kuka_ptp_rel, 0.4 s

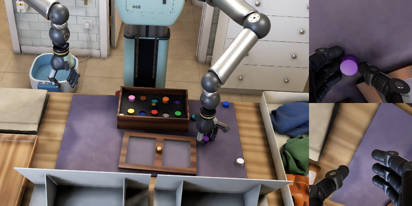R joints 119 69 -121 129 -80 5 28, 397 -338 184, 0 0 -100, -50 87 0, 35, tips 0 -27 145, 23 26 147, 0 26 147, -23 25 147. L joints 93 32 -122 86 -63 6 -72, 548 239 30, -5 3 -100, 81 -59 -6, 24, tips 0 5 143, 23 -36 147, 0 -37 146, -23 -37 147. Torso joints 766. Base. Camera 1822 -46 1314, -76 4 -65, 1 100 6

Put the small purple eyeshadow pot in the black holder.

R: PTP_REL {A1 0.04, A2 0.06, A3 0.02, A4 0.12, A5 -0.04, A6 -0.01, A7 0.07}
L: PTP_REL {A1 3.89, A2 3.42, A3 3.14, A4 8.83, A5 -4.43, A6 -0.68, A7 8.72}
L: GRIP(9.0)
